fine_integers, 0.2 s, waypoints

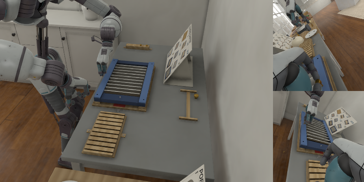R 337 -452 991, 0 0 -100, 47 88 0, 29, tips 24 24 134, 24 93 136, 9 55 93. L 343 -66 901, 2 -7 -100, -8 99 -7, 1, tips 24 -42 133, 27 -70 135, 9 -55 79. Base. Camera 757 -1329 1736, -13 80 -59, 99 16 0
33679,-45215,99127,-7645,-30430,62,2940,2395,2381,13369,2438,9264,13552,856,5459,9295,34251,-6568,90121,-1192,31239,-1047,84,2381,-4162,13267,2717,-7029,13497,896,-5544,7882,0,0,0

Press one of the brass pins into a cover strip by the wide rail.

33672,-45215,99138,-7649,-30439,33,2953,2400,2388,13369,2452,9358,13546,859,5442,9229,34527,-13275,90093,-333,31258,-1208,0,2584,-5140,12869,2901,-6032,12989,899,-5546,7871,2,0,1
